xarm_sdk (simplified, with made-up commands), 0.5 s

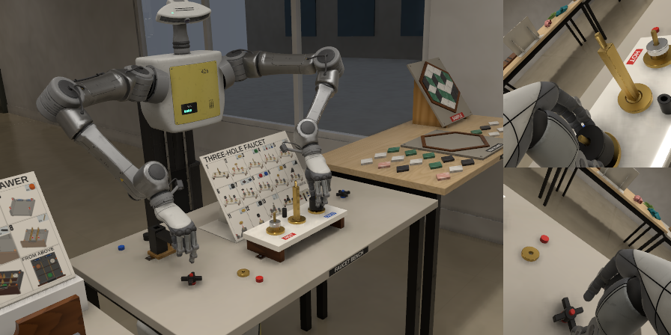R 620 -439 82, 0 0 -100, 100 1 0, 23, tips 14 24 134, 16 78 136, 7 47 80, -11 44 72. L 656 64 101, 0 0 -100, -91 41 0, 40, tips 14 -22 134, 26 -78 135, 7 -77 135, -11 -47 60. Base. Camera 1692 -1122 717, -72 63 -30, 67 74 -6
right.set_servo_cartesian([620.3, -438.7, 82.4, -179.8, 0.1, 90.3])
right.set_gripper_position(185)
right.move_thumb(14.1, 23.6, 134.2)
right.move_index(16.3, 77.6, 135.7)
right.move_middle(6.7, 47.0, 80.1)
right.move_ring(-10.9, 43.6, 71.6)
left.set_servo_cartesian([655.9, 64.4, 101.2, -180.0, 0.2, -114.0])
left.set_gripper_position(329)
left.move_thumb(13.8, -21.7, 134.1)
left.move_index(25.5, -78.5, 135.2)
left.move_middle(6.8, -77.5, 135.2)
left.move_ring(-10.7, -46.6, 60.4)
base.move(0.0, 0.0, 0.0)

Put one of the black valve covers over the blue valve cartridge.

right.set_servo_cartesian([620.0, -438.7, 82.7, -179.8, 0.1, 90.3])
right.set_gripper_position(187)
right.move_thumb(13.9, 23.7, 134.2)
right.move_index(15.7, 77.2, 135.7)
right.move_middle(6.6, 47.0, 80.2)
right.move_ring(-10.9, 43.6, 72.0)
left.set_servo_cartesian([655.7, 63.9, 97.1, -179.9, 0.2, -114.0])
left.set_gripper_position(351)
left.move_thumb(13.8, -20.3, 133.8)
left.move_index(25.8, -80.1, 135.1)
left.move_middle(6.9, -79.2, 135.4)
